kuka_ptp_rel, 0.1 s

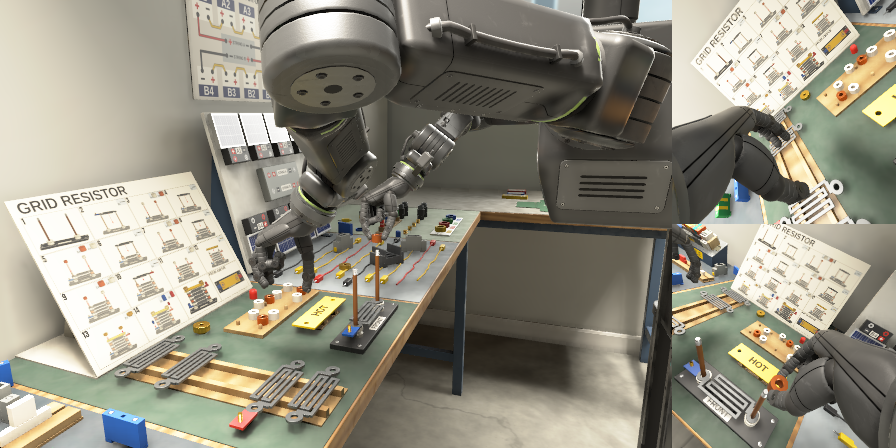R joints 92 57 -111 140 36 -54 99, 404 -87 159, -5 34 -94, 99 16 0, 7, tips 13 25 104, 13 52 105, 6 38 53, -9 36 47, -18 35 43. L joints 106 53 -125 131 42 -64 92, 459 176 146, 0 1 -100, -100 3 0, 52, tips 13 -7 105, 20 -71 106, 5 -72 106, -8 -34 56, -18 -33 50. Torso joints 741. Base. Camera 136 765 378, 37 -90 -22, -93 -38 -2

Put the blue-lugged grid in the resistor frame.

R: PTP_REL {A1 -0.44, A2 -0.06, A3 -0.15, A4 -0.23, A5 -0.59, A6 0.19, A7 0.13}
R: GRIP(0.0)
L: PTP_REL {A1 -0.36, A2 2.16, A3 0.56, A4 0.18, A5 0.18, A6 0.44, A7 -1.78}
SET_torso({t1 2.7})
